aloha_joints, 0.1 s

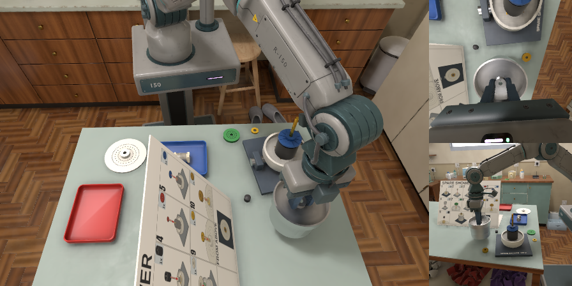R joints -16 51 4 60 -4 69 18, 690 200 123, 1 0 -100, -3 100 0, 23. Torso joints 526. Base. Camera 892 -24 627, -59 13 -80, 20 98 1
[-0.272, 0.889, 0.077, 1.052, -0.071, 1.197, 0.321, 0.21, 0.526, 0.000, 0.000, 0.000]

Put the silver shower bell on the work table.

[-0.272, 0.913, 0.075, 1.088, -0.072, 1.134, 0.322, 0.01, 0.526, 0.000, 0.000, 0.000]
